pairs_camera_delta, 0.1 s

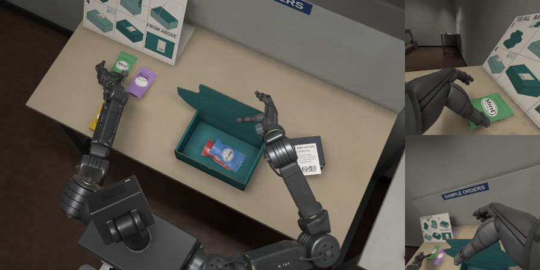R 135 -80 1569, -70 -26 66, 57 -76 30, 81, tips 13 -10 103, 18 89 104, 3 90 105, -11 90 102, -24 88 86. L -340 -253 2071, 28 -38 88, 90 41 -10, 81, tips 12 7 104, 20 -86 105, 5 -86 105, -8 -34 56, -18 -33 50. Base. Camera 1927, -3 -34 -94

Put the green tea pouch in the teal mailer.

R: position x=+0 y=+0 z=+0 | L: position x=+2 y=-1 z=+7 rotation rx=-1.4 ry=-0.7 rz=+0.0 thumb thumb_x=+0 thumb_y=+0 thumb_z=+0 index index_x=+0 index_y=+0 index_z=+0 middle middle_x=+0 middle_y=+1 middle_z=+0 ring ring_x=+0 ring_y=+0 ring_z=+0 little little_x=+0 little_y=+0 little_z=+0 | base forward=+0 left=+0 turn_left=+0.0
